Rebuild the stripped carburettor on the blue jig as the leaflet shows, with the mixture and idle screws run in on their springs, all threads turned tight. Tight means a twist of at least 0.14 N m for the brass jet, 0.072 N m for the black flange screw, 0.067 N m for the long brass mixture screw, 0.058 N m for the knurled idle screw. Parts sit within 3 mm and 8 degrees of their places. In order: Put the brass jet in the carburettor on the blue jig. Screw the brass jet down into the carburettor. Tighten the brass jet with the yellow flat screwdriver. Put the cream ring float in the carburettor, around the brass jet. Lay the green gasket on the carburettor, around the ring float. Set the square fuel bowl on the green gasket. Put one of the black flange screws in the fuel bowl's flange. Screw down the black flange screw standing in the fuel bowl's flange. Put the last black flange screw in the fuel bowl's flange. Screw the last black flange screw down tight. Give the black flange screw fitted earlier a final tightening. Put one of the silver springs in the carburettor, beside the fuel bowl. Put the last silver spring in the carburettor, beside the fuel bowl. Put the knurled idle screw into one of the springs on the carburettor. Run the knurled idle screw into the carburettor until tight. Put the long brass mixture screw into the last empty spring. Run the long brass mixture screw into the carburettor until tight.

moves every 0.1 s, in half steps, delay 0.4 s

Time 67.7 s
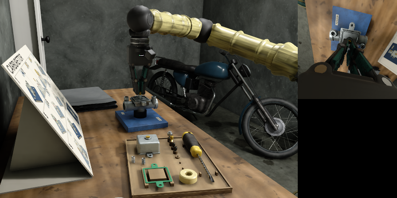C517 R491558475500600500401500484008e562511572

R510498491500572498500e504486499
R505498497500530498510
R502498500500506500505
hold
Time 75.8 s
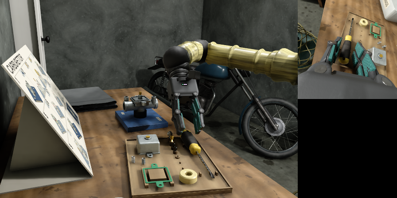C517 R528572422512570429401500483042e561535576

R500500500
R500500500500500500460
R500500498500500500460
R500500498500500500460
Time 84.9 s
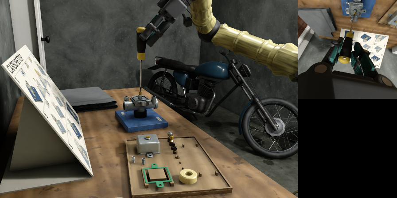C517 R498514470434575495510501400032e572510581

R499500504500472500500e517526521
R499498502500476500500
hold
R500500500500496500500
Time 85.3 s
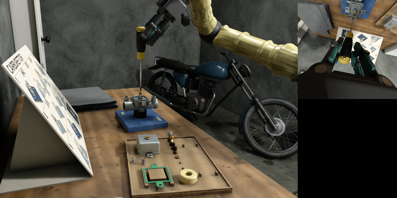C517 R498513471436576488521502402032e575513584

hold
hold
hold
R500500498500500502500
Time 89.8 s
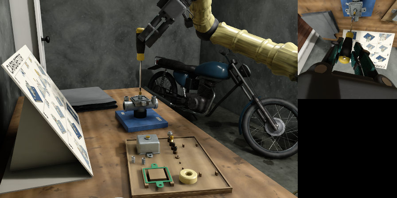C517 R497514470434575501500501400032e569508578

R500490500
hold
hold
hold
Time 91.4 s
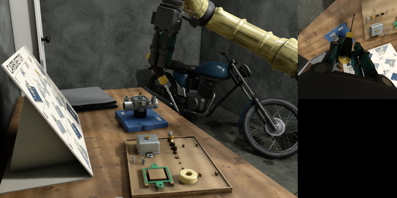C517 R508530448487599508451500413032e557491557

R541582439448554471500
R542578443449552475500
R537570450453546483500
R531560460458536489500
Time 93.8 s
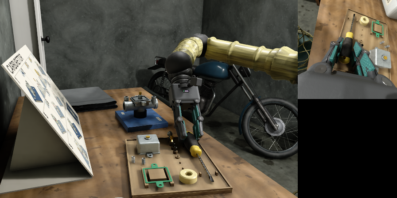C517 R528575419510571430401500486033e559528574

R500500500
hold
hold
hold
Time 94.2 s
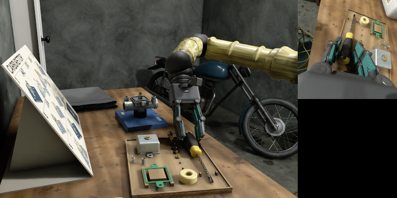C517 R528575419510571430401500486042e559528574

R500478498
R499456496500502500500
R496454474500516500500e493466487
R493468452502534500500e480450466
R491484438502542500500
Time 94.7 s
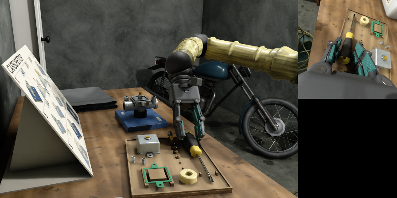C517 R528575419510571430401500486042e559528574

R491494436502544500500
R491498438502544500500
R489500437502544500510e458452426
R488502433502546500500e447474416
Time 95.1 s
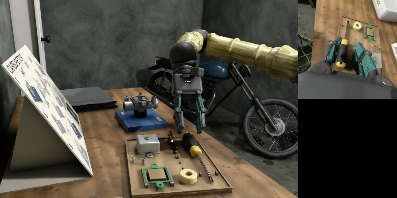C517 R527568415504571429400500495042e557521570

R486504431502548500500e444478402
R487504429502550500500e443478390
R486508425502552500500
R487510427500550500500
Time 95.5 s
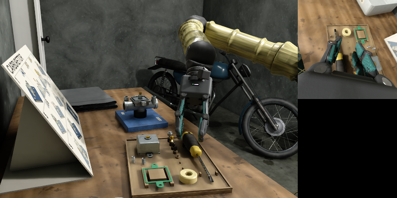C517 R525566402482572434404500527042e550507557

R488514443500538502500
R493514463500526502500
R496508482500514500500
hold
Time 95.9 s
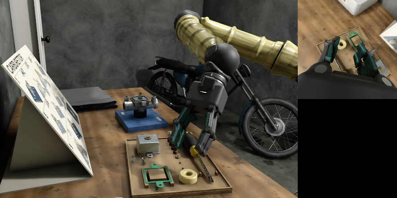C517 R522567385458574448422500563052e538503534

hold
hold
hold
hold
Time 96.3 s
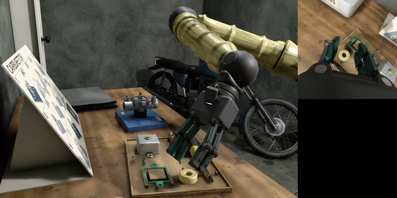C517 R520570376448574458437500578052e532501517

R500502500
hold
hold
hold
R500514500
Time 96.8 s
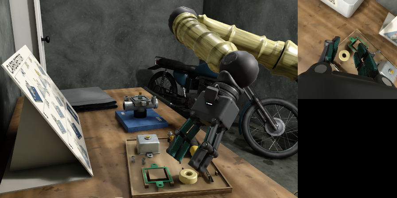C517 R520570376448574458437500578052e532501517

R500528500
R500528500
R502520500
R502510500
R500504500502500500500
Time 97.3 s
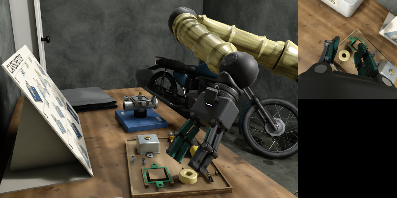C517 R520571376448574458437500578052e532502517

hold
R500500500500500500483
hold
hold
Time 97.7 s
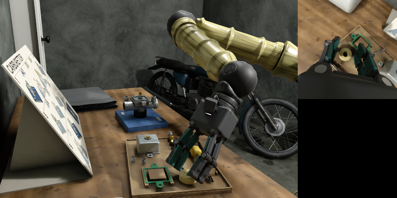C517 R520576376448574458437500578052e530505517

hold
hold
hold
R499480504
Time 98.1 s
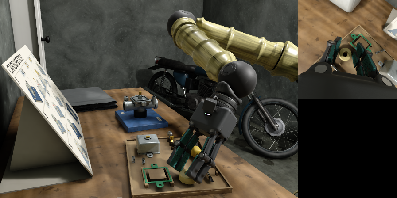C517 R520576377448574458437500578037e530505516

R495462515500504500500
R486456546500510500500
R477462577500514500500e532486573
R470462598500518500500e538492590
R470464606500520500500
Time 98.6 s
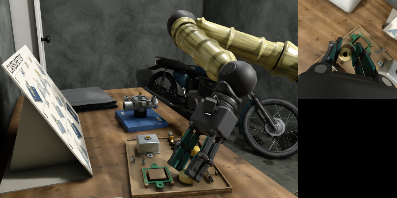C517 R520575377448574458437500578037e531504517

R468464606500520500500
R466466609500520500500
R465468611500520500500
R465468611502522500500e557502583
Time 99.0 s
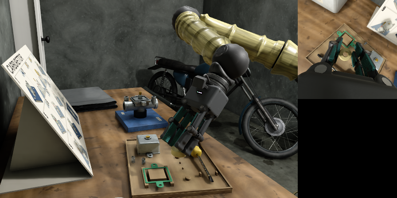C517 R515566392444574463445500584037e537500531

R466470609502522500500e556508579
R466472607500520500500e559508574
R464472609500522500500e557512569
R465472611500522502500
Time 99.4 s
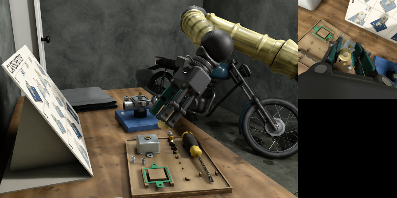C517 R508558415439574471458501591037e549498551

R466476609502522501500
R467480604502520500500
R471486593500518500500
R475494578500516500500
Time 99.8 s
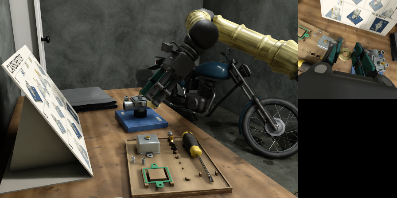C517 R500552439436574481472501596037e562501568

R483506551500510500500
R491516525502506501500e507518513
R496514509
hold
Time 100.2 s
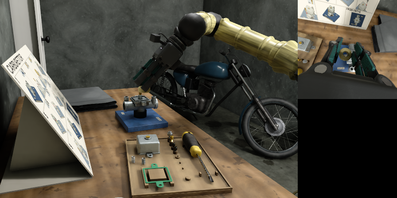C517 R493548462433574490487501599037e574504581

hold
hold
hold
R500500500500500498500
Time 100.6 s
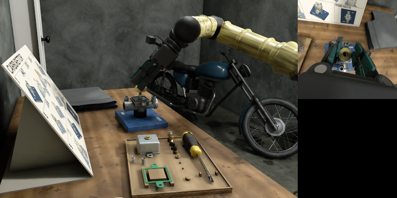C517 R491550470433574495492500600037e577508584

R500500500498500499500
R500504500
R502510500
R501512498
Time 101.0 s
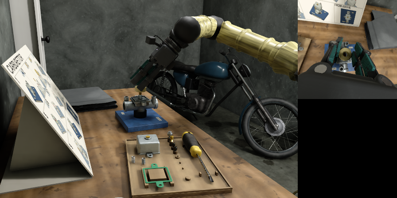C517 R491550470433574495492500600037e577508584

R500512498
R500512500
R500512500
R500512500
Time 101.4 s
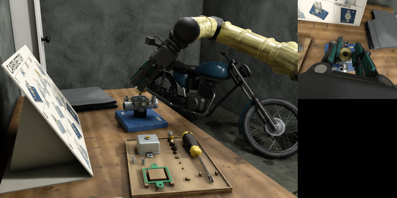C517 R491551470433574494492501600037e577508584

R501514498
R501514498
R500512500
hold
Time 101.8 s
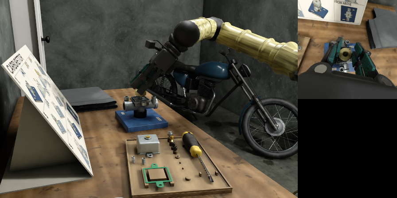C517 R491554470433574494492501600037e577509584

hold
hold
hold
hold
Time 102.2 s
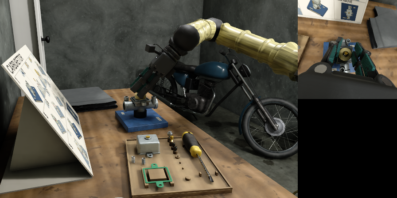C517 R490557470433574494492501600037e577510584

R502498500
hold
hold
R501498498500500500509
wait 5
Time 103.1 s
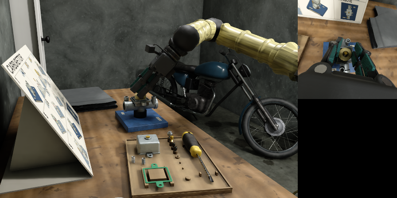C517 R491557470433574494492501600038e577510584

R501480498
R502460489502500500500
R505456460
R507470426500498500500
R510488403e437466435
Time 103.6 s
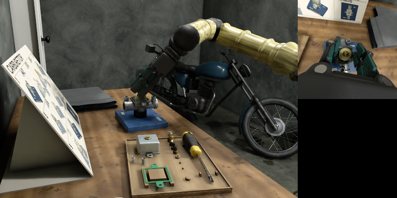C517 R491557470433574494492501600046e577510584

R513502392500498500540e428470421
R512514388500498502540e426472413
R510522389500498502540e429476408
R511526390500498500539e430482406
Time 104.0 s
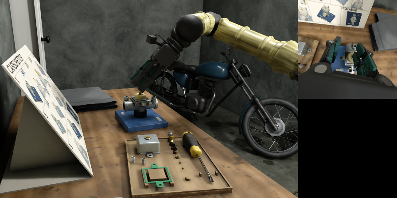C517 R491549462433574494491501600046e572503578

R513528390500498500500e433486401
R513530390e437492400
R513534390500496502500
R511534392
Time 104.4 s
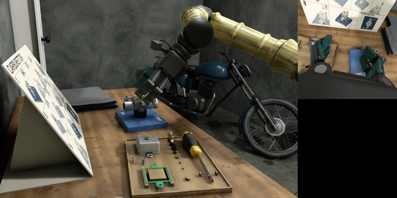C517 R494552435433574493490500600093e556497560

R512536394
R510538395498498500500
R511538401
R510536411e468518409
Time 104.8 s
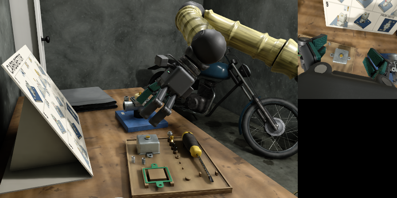C517 R497559414432573493489499599108e542495537

R509532426500498502500e474522426
R507528445e482516443
R504522464
R502512481
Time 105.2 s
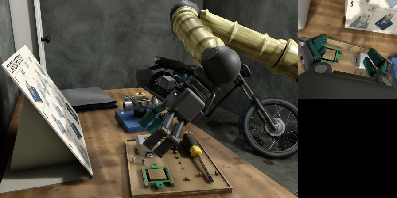C517 R499568389432573492488500599108e533496513

hold
hold
hold
R500510502500498500500
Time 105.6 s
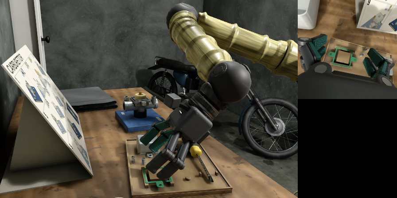C517 R501573379432573492488499599108e529499500

R500520502
R500520500
R501516498
hold
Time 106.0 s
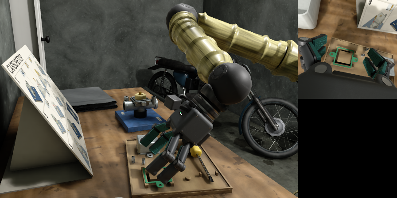C517 R501574378432573491487500599108e528500499

R500502500
R500498500498500500484
R500500500
hold
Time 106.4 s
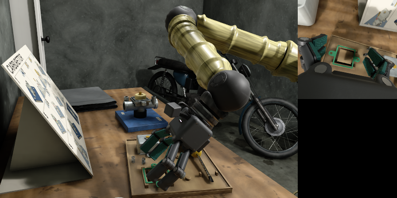C517 R501578378432573491486499599108e528502499

hold
hold
hold
R499480506
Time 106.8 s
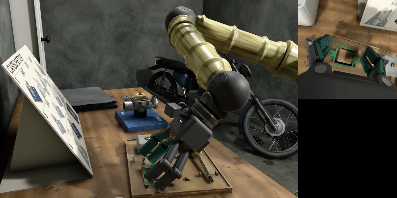C517 R501578378432573490486500599095e528502499

R498460517
R496452544500496500500
R492456572500494500500
R488456595500494500500
R488460604500492500500e542494624
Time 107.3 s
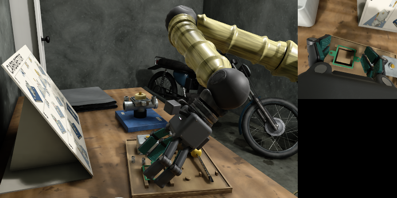C517 R501576379432573491486500599093e528501500

R487462608500492500500e549502628
R485464610500494498500e554506625
R485466610500494498500
R485468610500492500500
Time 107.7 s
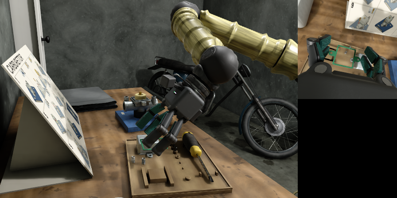C517 R498565396432572487482500598093e534496517

R485472610502492500500
R486472612502492500500
R486474612500492500500e580534604
R486478612500494500500
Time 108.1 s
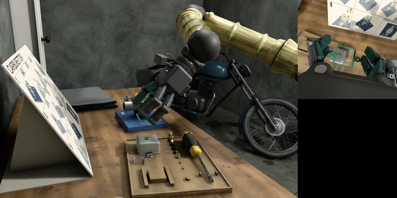C517 R495558420433573483476501597093e546497545

R487486608500494500500
R488490604500494500500
R488502589500494500500
R490514568500496500500
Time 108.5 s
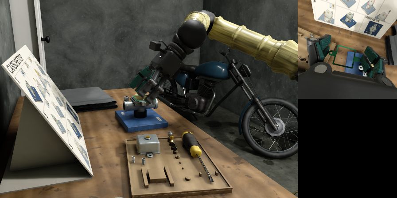C517 R492552444435573479470501595093e563502569

R493526539
R499532513502500500500
R500534500
R500530498
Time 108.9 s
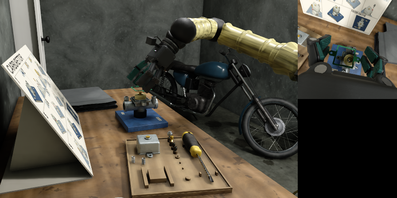C517 R489551466436573475465501594093e579510586

R500518500
hold
hold
hold
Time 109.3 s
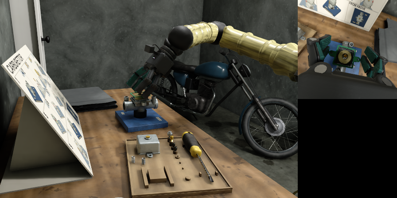C517 R489557469436573476465501594093e583514589

R501498498500498500500
R501500498502498500500
R501506498e496508499
R501510498
hold
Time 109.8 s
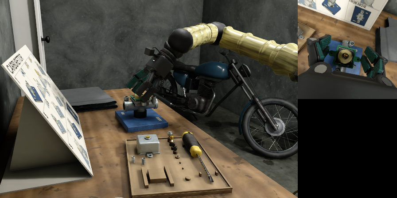C517 R489560469436573476465501594093e583515590

hold
R500502498500500500508
hold
R500500498
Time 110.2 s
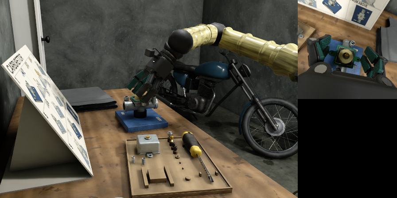C517 R489561469436573476464500593094e582516589

hold
hold
hold
R501480496
